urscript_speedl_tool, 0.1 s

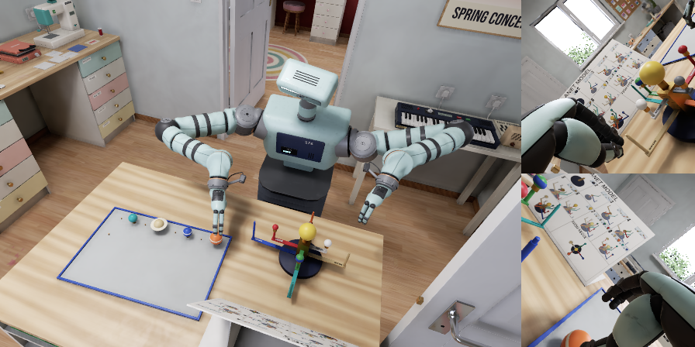R -76 794 625, 0 94 -34, -2 -34 -94, 53, tips 13 7 104, 20 72 106, 5 72 105. L 355 716 609, -19 94 -29, 52 35 78, 0, tips 13 -35 104, 20 -42 105, 5 -41 105. Base. Camera 888, 4 67 74, 100 -7 0

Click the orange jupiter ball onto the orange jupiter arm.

speedl(in_tool([-0.019, -0.003, 0.013, 0.00, 0.00, 0.00]), a=5) # right
rq_move(89) # right
set_thumb([0.000, 0.000, 0.000]) # right
set_index([0.000, 0.000, 0.000]) # right
set_middle([0.000, 0.000, 0.000]) # right
speedl(in_tool([0.000, 0.000, 0.000, 0.00, 0.00, 0.00]), a=5) # left
rq_move(254) # left
set_thumb([0.000, 0.000, 0.000]) # left
set_index([0.000, 0.000, 0.000]) # left
set_middle([0.000, 0.000, 0.000]) # left
set_base([0.000, 0.000, 0.00])
